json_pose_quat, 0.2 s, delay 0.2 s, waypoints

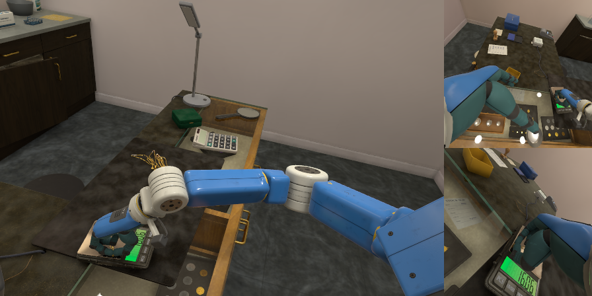R 643 -285 27, 4 1 -100, 98 21 4, 0, tips 18 39 106, 19 51 107, 6 44 69. L 559 0 278, -5 -76 -64, -86 -30 42, 96, tips 15 12 123, 21 -106 124, 4 -106 125. Camera 393 106 611, 10 -84 -53, -97 -20 13
{"right": {"position": [0.643, -0.285, 0.027], "rotation": [0.013, 0.629, 0.777, 0.017], "gripper": 0.000, "thumb": [0.018, 0.039, 0.106], "index": [0.019, 0.051, 0.107], "middle": [0.006, 0.044, 0.069]}, "left": {"position": [0.559, 0.000, 0.278], "rotation": [0.376, 0.783, -0.457, 0.191], "gripper": 0.096, "thumb": [0.015, 0.012, 0.123], "index": [0.021, -0.106, 0.124], "middle": [0.004, -0.106, 0.125]}}

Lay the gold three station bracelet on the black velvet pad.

{"right": {"position": [0.656, -0.303, 0.079], "rotation": [0.016, 0.683, 0.729, 0.039], "thumb": [0.018, 0.042, 0.105], "index": [0.020, 0.050, 0.106], "middle": [0.006, 0.044, 0.065]}, "left": {"position": [0.559, 0.000, 0.277]}}
